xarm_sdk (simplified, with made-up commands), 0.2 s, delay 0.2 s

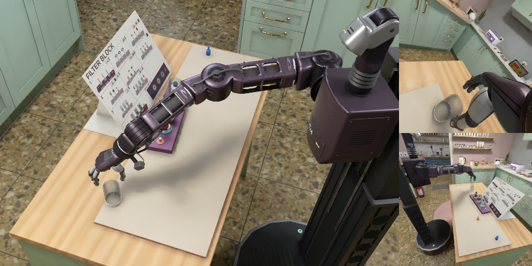R 689 -40 122, 1 -1 -100, 100 5 1, 60, tips 12 3 104, 20 76 106, 6 75 105, -9 34 56, -18 33 50. Base. Camera 562 749 1168, -11 -67 -74, -99 13 4
arm.set_servo_cartesian([688.7, -39.7, 122.2, 179.6, 0.3, 92.6])
arm.set_gripper_position(633)
arm.move_thumb(12.3, 2.9, 104.2)
arm.move_index(20.2, 75.7, 105.6)
arm.move_middle(5.7, 75.4, 105.4)
arm.move_ring(-8.7, 34.2, 56.1)
arm.move_little(-18.1, 32.9, 49.8)
base.move(0.0, 0.0, 0.0)

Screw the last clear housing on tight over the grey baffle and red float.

arm.set_servo_cartesian([689.0, -39.7, 102.1, 179.5, 0.3, 92.4])
arm.set_gripper_position(631)
arm.move_thumb(12.5, 2.6, 104.2)
arm.move_index(20.2, 75.9, 105.6)
arm.move_middle(5.7, 75.5, 105.4)
arm.move_ring(-8.7, 35.0, 55.2)
arm.move_little(-17.8, 32.9, 49.9)
base.move(0.2, 0.0, 0.0)
